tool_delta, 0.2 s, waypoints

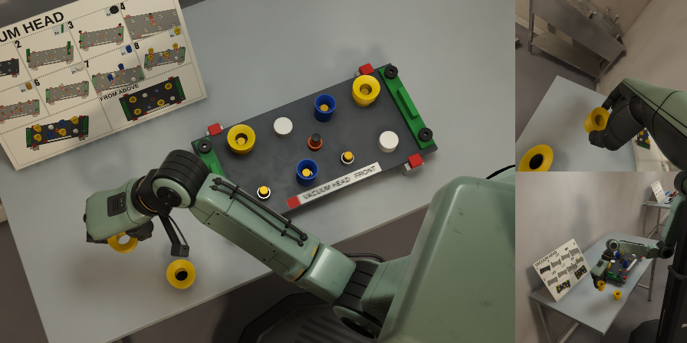R -233 1259 315, -1 100 0, -99 -1 -10, 27, tips 20 23 149, 19 86 150, 8 54 76, -13 51 68. Base. Camera 2245, 1 94 33, 100 -1 0

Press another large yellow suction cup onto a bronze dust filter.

R484451494501500500485t502529493i504472492m500500500r500499500 B500500500
